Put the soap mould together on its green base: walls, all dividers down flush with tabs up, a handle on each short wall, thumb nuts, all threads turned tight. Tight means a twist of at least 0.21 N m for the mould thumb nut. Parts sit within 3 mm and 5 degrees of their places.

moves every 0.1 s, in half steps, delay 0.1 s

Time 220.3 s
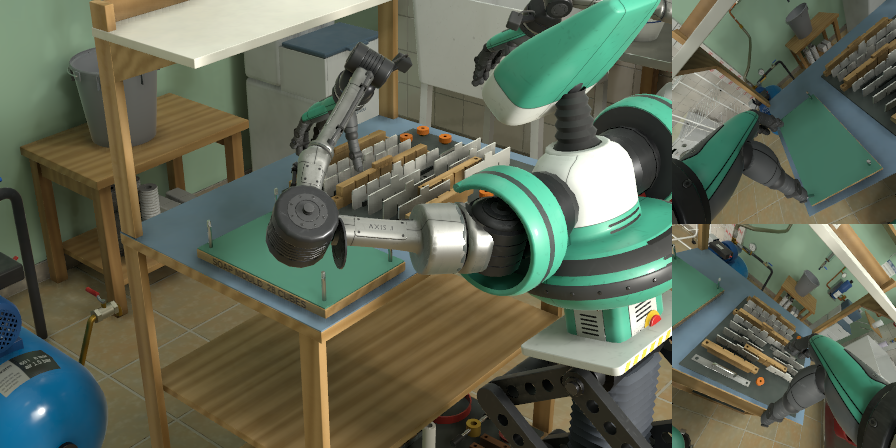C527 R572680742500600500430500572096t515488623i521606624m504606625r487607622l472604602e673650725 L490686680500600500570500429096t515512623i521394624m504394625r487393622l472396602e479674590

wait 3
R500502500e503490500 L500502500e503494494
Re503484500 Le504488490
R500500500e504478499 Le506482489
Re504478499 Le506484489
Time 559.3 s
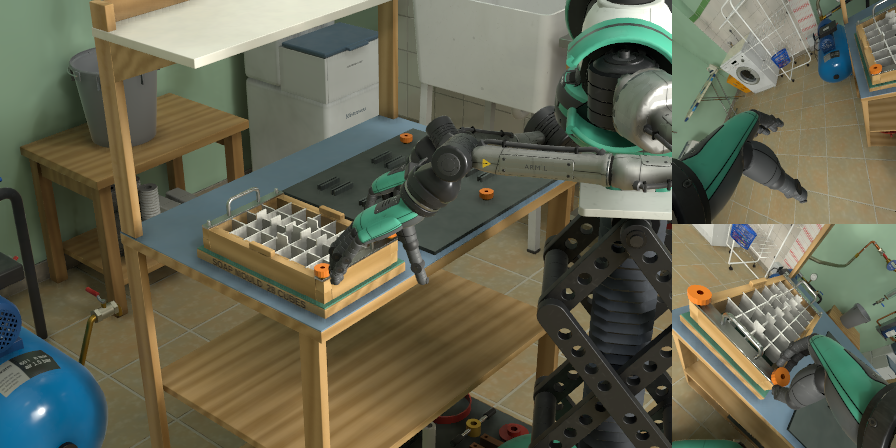C527 R515730690500600501407500538028t514526624i524569625m506568625r491541558l478541552e598704735 L507687576499600500598501478096t515512623i521394624m504394625r487393622l472396602e610633543

R500498503500376500500i500499500e499456612
R499498499499376499500t500499500m500501500r500500501l501500501
R500500497499374499500i500501500r499500503
R500500500499374499500r499500503l500500502
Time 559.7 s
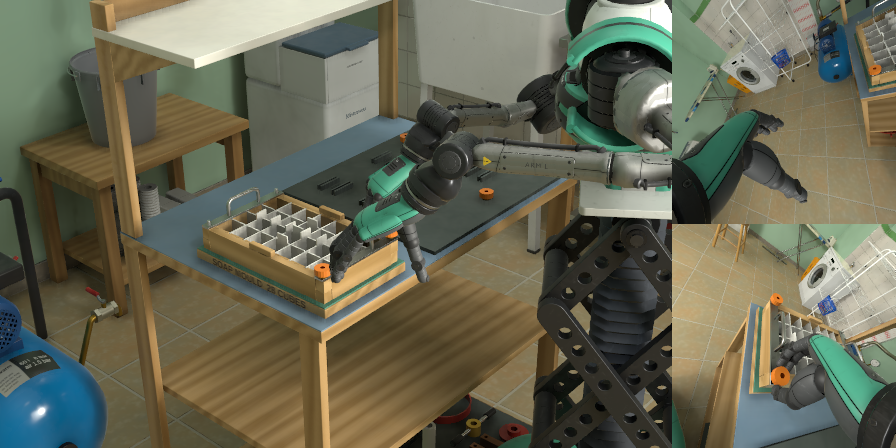C527 R516731691501600503412502453029t514525624i524568625m506569625r491540558l479541553e598696757 L507686577499600500598501478096t515512623i521394624m504394625r487393622l472396602e610633543

R499498504497376500500t501499500r500500504
R497496503496376499500t501504500i500499501m501497500r500500506l500498506
R499498501497376497500t501506500i500497501m501495500
R499496499497392497500i500496500m500495500
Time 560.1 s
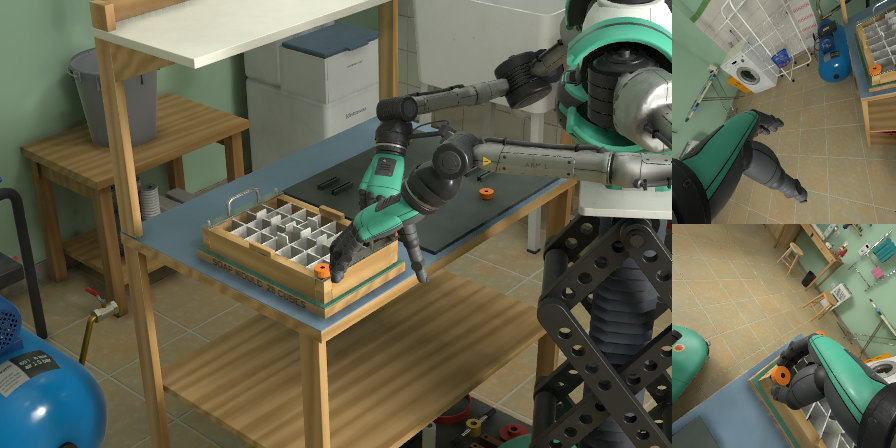C527 R516731691500600502480502402027t515526624i524569626m506568625r490540564l478539557e587685764 L507686577499600499598501478096t515512623i521394624m504394625r487393622l472396602e610633543

R500498497499472499500t500500499i500494500m500500499
R500500497500562500500t499505498i499498499m500498498
R501500501500610500500t499511497i499498499m500497499r500500497l501501498
R501498501499618501500t501514497i499497499m500495499e574532522
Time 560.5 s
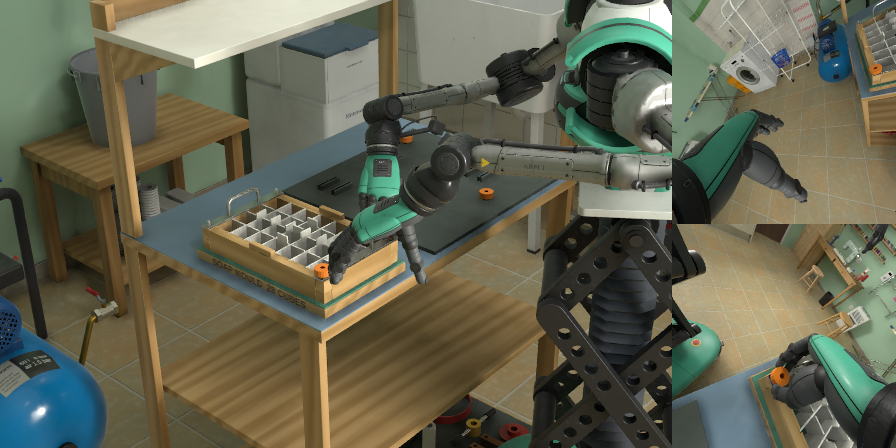C527 R515731691500600503481503402024t514527624i524565625m507566625r490540566l478539559e582683762 L506687577499600500598500478096t515512623i521394624m504394625r487393622l472396602e610633543

R500498500499620501500r500500497l501501497
R499498499499622501500i499494499m499493498r500500497
R497498497500624503500t503510497i499494498r500500497l500500498
R499498499501626501500r500500497l500500498
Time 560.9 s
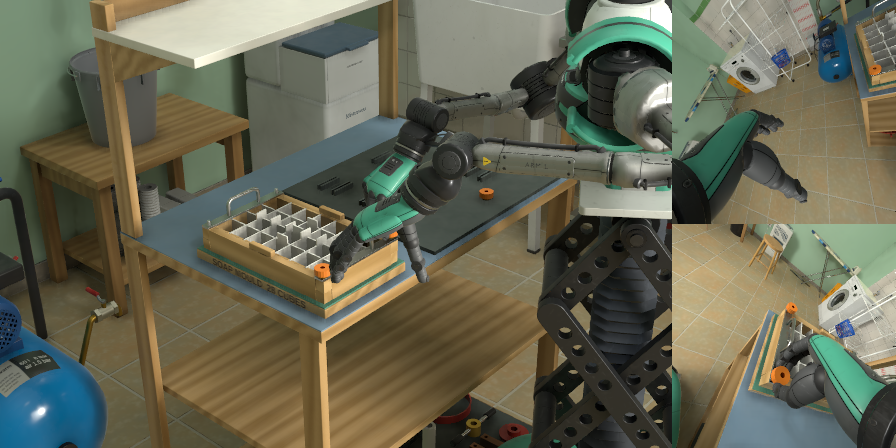C527 R516731691501600501414501449022t514529624i524566626m506566625r490540562l479540556e595691763 L507686577499600500598501478096t515512623i521394624m504394625r487393622l472396602e610633543

R497498500501626501500
R497498500503626500500t502509498i499497499m500496498r500500498l500500498
R499498499503624500500t500504500i500499500m500499500r500501500l501500500
R500498500503614500500t499500500i500501500m500501500r500500501l500500501
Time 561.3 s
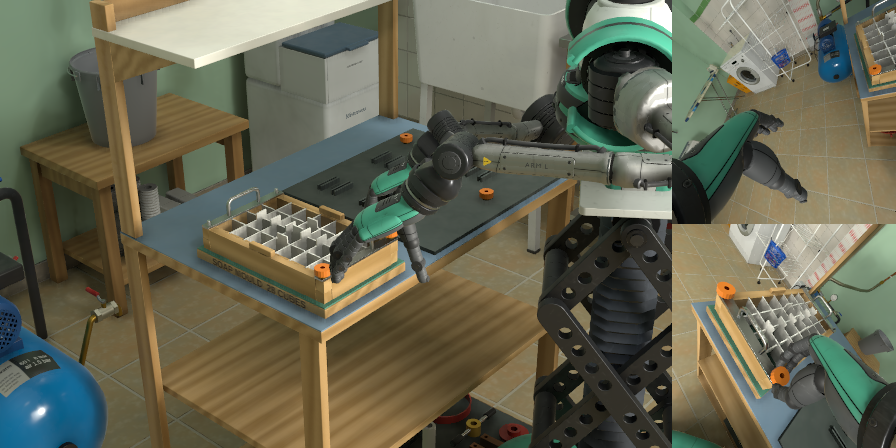C527 R516731691500600500406501535023t515527624i524565625m506565625r490540559l479540554e599702744 L507686577499600500598501478096t515512623i521394624m504394625r487393622l472396602e610633543

R500498500503536500500t500499500m500502500
R500498500504444499500i500502500m500502500e506494554
R500500503504390499500t501498500i500503500m500503500
R501500504501378499500
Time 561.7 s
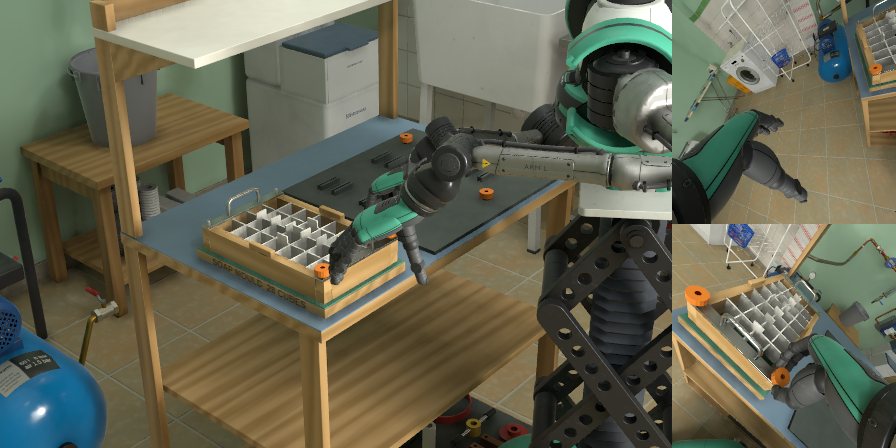C527 R515730690500600501408500540027t515525625i524567625m506568625r490540560l478540555e597703736 L507687576499600500598501478096t515512623i521394624m504394625r487393622l472396602e610633543

R501500501500376500500e502454615
R500500497499374499500r500500502l500500502
R500500500499374499500
R499498501499376499500m501500500r500500502
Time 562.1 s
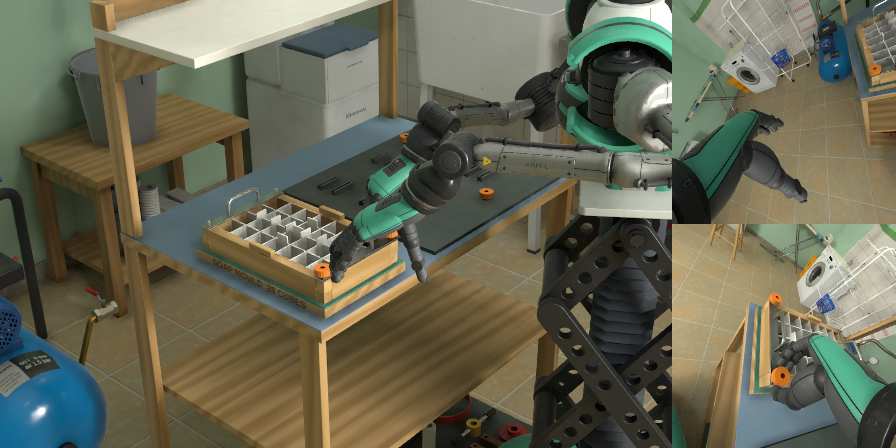C527 R516731691500600503411502454030t515524624i524569625m506570625r490540562l478540556e597695758 L507686577499600500598501478096t515512623i521394624m504394625r487393622l472396602e610633543

R499498501496376499500r500500502l500500502
R499498501497376497500t500503500i500498500m500498500r500500504l501499503
R499498501497374497500t500505500i500496500m500495500
R499496499497380497500t500505500i500496500
